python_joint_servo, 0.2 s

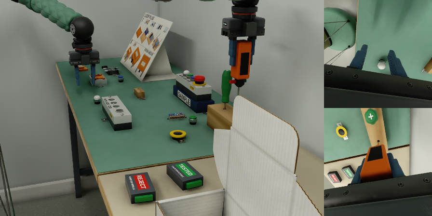R joints 74 77 -81 103 -95 85 -42, 698 -581 244, 0 0 -100, 93 -37 0, 42. L joints 74 38 -104 122 65 -78 -23, 554 58 72, 0 0 -100, 93 -37 0, 48. Torso joints 843. Base. Camera -188 -1269 498, 61 71 -34, 76 -65 0
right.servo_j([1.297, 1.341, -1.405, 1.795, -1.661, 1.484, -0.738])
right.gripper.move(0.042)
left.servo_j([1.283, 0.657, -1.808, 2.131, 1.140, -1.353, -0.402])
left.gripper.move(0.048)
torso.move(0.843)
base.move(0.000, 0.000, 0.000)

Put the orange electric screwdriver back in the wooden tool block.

right.servo_j([1.284, 1.337, -1.409, 1.786, -1.668, 1.469, -0.741])
right.gripper.move(0.032)
